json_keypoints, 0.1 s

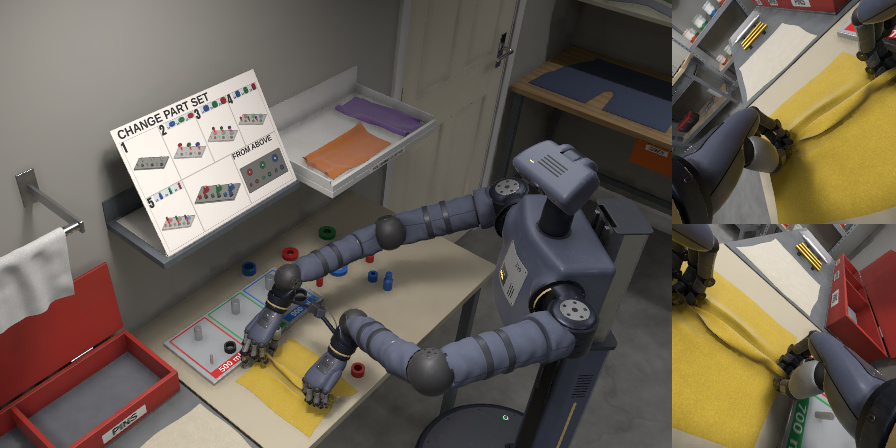R 715 -17 16, -1 -1 -100, 68 73 -1, 7, tips 15 33 124, 21 56 125, 4 55 125, -12 94 122, -28 92 108. L 593 115 15, -1 -1 -100, -77 -63 2, 0, tips 16 -44 121, 23 -56 125, 4 -53 123, -13 -52 122, -27 -54 109. Base. Camera 700 1225 1431, -9 -78 -62, -100 8 4
{"right": {"points": [715.6, -15.7, 136.4, 705.6, -26.6, 16.5, 724.1, -6.6, 16.2], "thumb": [15.0, 33.1, 124.4], "index": [21.0, 55.7, 125.2], "middle": [4.0, 54.9, 125.3], "ring": [-12.4, 93.9, 121.7], "little": [-27.7, 92.1, 108.2]}, "left": {"points": [595.0, 116.5, 134.6, 585.4, 108.8, 14.8, 600.9, 121.5, 14.5], "thumb": [15.7, -44.2, 121.4], "index": [22.8, -55.8, 124.5], "middle": [4.1, -53.5, 123.2], "ring": [-12.8, -52.3, 121.7], "little": [-27.4, -54.2, 109.1]}, "base": [0.0, 0.0, 0.000]}

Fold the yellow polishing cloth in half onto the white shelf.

{"right": {"points": [715.7, -15.8, 136.9, 708.2, -24.2, 17.0, 722.0, -9.3, 16.8], "thumb": [15.0, 35.6, 124.4], "index": [21.0, 50.7, 125.2], "middle": [4.0, 49.9, 125.3], "ring": [-12.4, 88.9, 121.7], "little": [-27.7, 87.1, 109.2]}, "left": {"points": [595.3, 116.5, 134.2, 585.8, 108.8, 14.4, 601.3, 121.4, 14.0], "thumb": [20.4, -73.3, 104.1], "index": [19.6, -35.9, 115.4], "middle": [4.5, -47.0, 120.0], "ring": [-12.8, -51.3, 121.7], "little": [-27.9, -52.7, 109.1]}}
